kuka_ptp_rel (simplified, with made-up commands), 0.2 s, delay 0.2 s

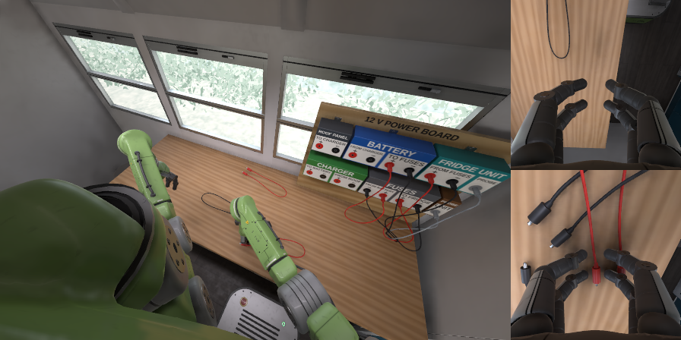R joints -55 8 38 43 139 113 6, 361 169 18, 2 -9 -100, -98 -20 0, 23, tips 18 -20 147, 18 20 147, -18 20 146, -18 -20 146. L joints 53 -18 86 48 65 -154 13, 325 526 222, 0 0 -100, -100 -2 0, 26, tips 18 21 147, 18 -21 147, -18 -21 147, -18 21 147. Torso joints 743. Base. Camera 103 34 826, 59 26 -76, 40 -92 0

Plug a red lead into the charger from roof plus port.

R: PTP_REL {A1 0.05, A2 0.09, A3 -0.24, A4 -0.06, A5 0.16, A6 -0.30, A7 0.12}
R: GRIP(7.7)
R: SET_thumb({thumb_x 0.0, thumb_y 3.4, thumb_z 0.0})
R: SET_index({index_x 0.0, index_y -3.3, index_z 0.0})
R: SET_middle({middle_x 0.0, middle_y -3.2, middle_z 0.0})
R: SET_ring({ring_x 0.0, ring_y 3.4, ring_z 0.0})
L: GRIP(25.7)
